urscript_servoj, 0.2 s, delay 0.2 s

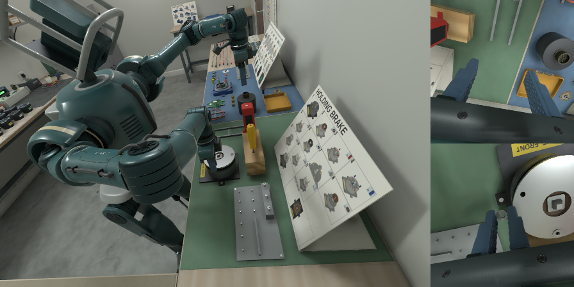R joints 102 21 -110 118 -87 71 -91, 336 -35 101, 0 0 -100, -11 99 0, 15. L joints 113 57 -97 101 -75 100 -128, 445 282 265, 0 0 -100, -12 99 0, 62. Torso joints 424. Base. Camera 526 -527 637, -24 73 -64, 97 14 -20
servoj([1.7856, 0.3608, -1.9116, 2.0675, -1.5194, 1.2447, -1.5915]) # right
rq_move(219) # right
servoj([1.9728, 0.9905, -1.6924, 1.7670, -1.3112, 1.7381, -2.2344]) # left
rq_move(110) # left
set_torso([0.424])
set_base([0.000, 0.000, 0.0000])

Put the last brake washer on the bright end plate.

servoj([1.7552, 0.2557, -1.9007, 2.0521, -1.5430, 1.2350, -1.4936]) # right
rq_move(231) # right
